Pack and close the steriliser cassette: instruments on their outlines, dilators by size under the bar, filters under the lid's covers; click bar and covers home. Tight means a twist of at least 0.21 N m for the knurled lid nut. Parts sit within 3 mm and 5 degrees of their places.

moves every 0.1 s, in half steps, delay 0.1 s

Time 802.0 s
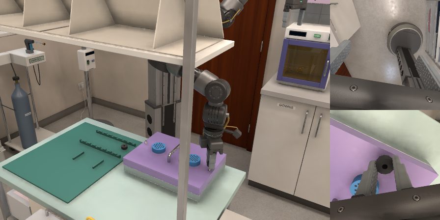C526 R545668483500600500513500401026e501572517 L658565632500600500417500444110e641490694

R498514499
R498516499
hold
hold
R498508499
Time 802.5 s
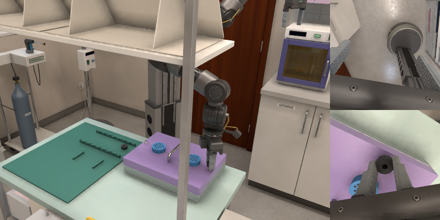C526 R545668483500600500514500401026e501573517 L658565633500600500417500444110e641490694

R498500499
hold
hold
R499500502
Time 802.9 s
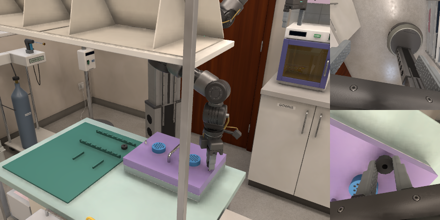C526 R545668482500600500514500401026e501572517 L658565632500600500417500444110e641490694

hold
hold
hold
R500502500
R500504500
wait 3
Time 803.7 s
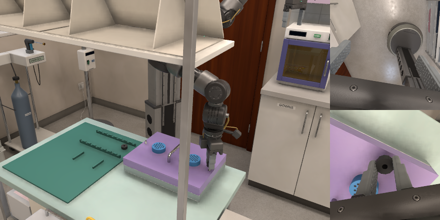C526 R545668483500600500514500401026e501572517 L658565632500600500417500444110e641490694

hold
R501504498
hold
R498506499
R497504501
R498504503
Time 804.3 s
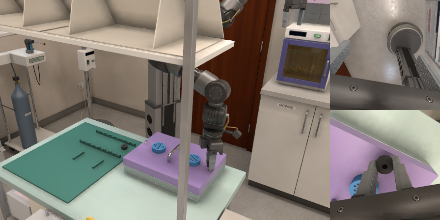C526 R545668483500600500514500401026e501573517 L658565632500600500417500444110e641490694

hold
R501506503
hold
R501504503
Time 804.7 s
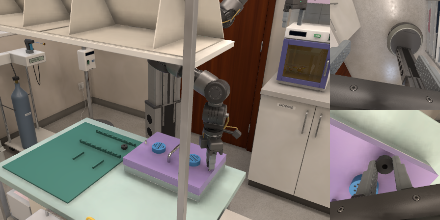C526 R545668483500600500514500401026e501572517 L658565632500600500417500444110e641490694

hold
R502504501
R502504497
R502504497500500500500
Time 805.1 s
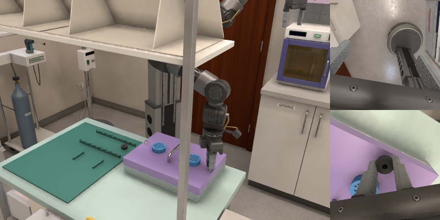C526 R545668483500600500514500401026e501572517 L658565632500600500417500444110e641490694

R499504497
R497504498
hold
R495506497
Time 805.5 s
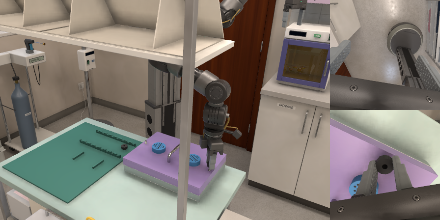C526 R545668483500600500514500401026e501573517 L658565632500600500417500444110e641490694

R494506498
R493504500
R492504502
R493504503
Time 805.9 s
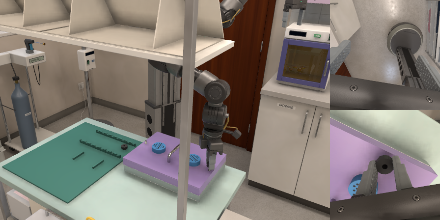C526 R544668482500600500514500401026e501572517 L658565632500600500417500444110e641490694

R499504502
hold
R501504503
hold
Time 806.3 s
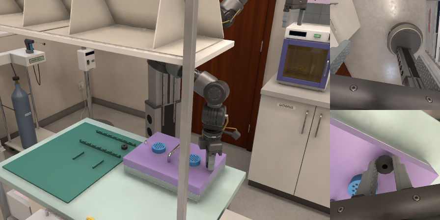C526 R544669482500600500514500401026e500573517 L658565632500600500417500444110e641490694

R499504502
R500504500
R500504500
R500504500
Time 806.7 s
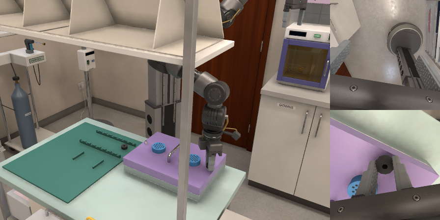C526 R544669482500600500514500401026e501573517 L658565632500600500417500444110e641490694

hold
R500504500
R500504500
R499504502
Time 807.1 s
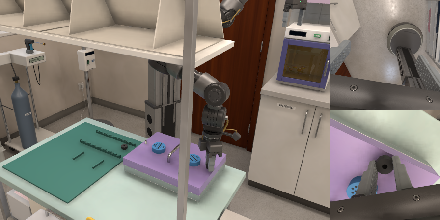C526 R544670482500600500514500401026e501574517 L658565632500600500417500444110e641490694

R499506502
R499506502500500500500
R500508500
hold
R500506500
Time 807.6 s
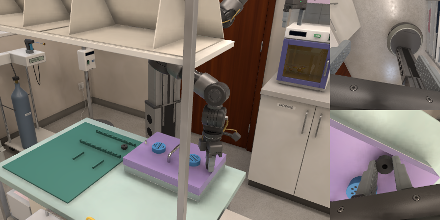C526 R544670482500600500514500401026e501574517 L658565632500600500417500444110e641490694

R500504500
hold
R501500498
hold
hold
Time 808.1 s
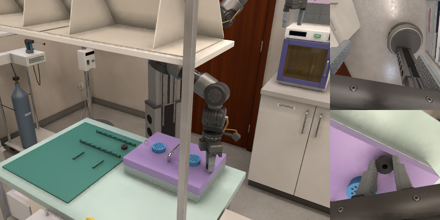C526 R544670482500600500514500401026e501574517 L658565632500600500417500444110e641490694

hold
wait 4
R500500500500546500500
R500500500500592500500
R500500500500622500500
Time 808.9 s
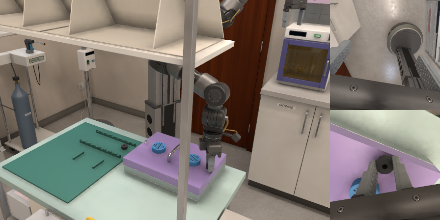C526 R544670482500600500497500400026e501574517 L658565632500600500417500444110e641490694

R500500500500624500500
R500500500500626500500
R500500500500628500500e499512502
R501500498500628500500
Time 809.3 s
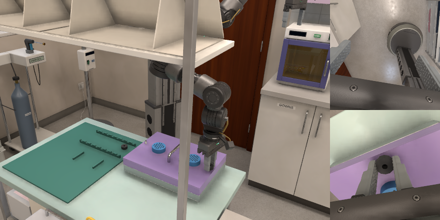C526 R544670482500600500426500433026e501578518 L658565632500600500417500444110e641490694

R501500498500626500500e501500503
R501500498498626499500
R501500498498626499500e499494497
R501500498500628500500
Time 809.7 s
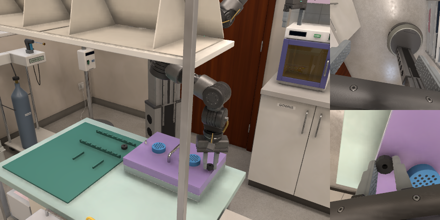C526 R544670483500600500400500509026e501580518 L658565632500600500417500444110e641490694

R501500498500626500500e504498501
R501500498500626500500e502502501
R501500498500626500500e503496499
R501500498500626500500
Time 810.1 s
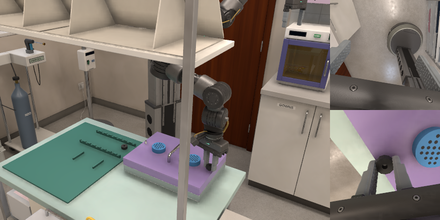C526 R545670482500600500439500579026e501580518 L658565632500600500417500444110e641490694

R501500498500626500500e499496502
R499500497498626499500
R499500497500624500500e500498500
R499500497500626500500e502500501
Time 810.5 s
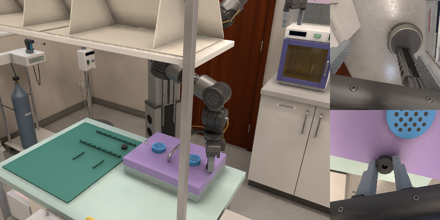C526 R545670482500600500516500599026e502580518 L658565632500600500417500444110e641490694

R499500497500626500500e503496499
R499500497500626500500
R499500497500626500500e500502500
R499500497500626500500
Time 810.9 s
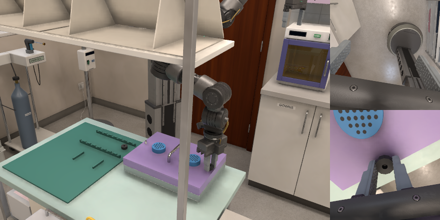C526 R545670482500600500583500555026e502580519 L658565632500600500417500444110e641490694

R498500499500618500500
R498500499500580500500
R499500497500536500500
hold
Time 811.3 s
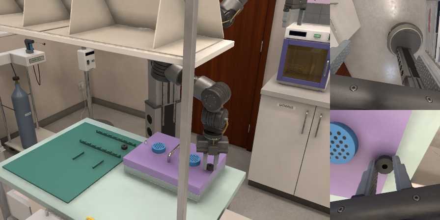C526 R544670482500600500600500493026e501582519 L658565632500600500417500444110e641490694

hold
hold
R501500498500496500510
R501500498500486500500
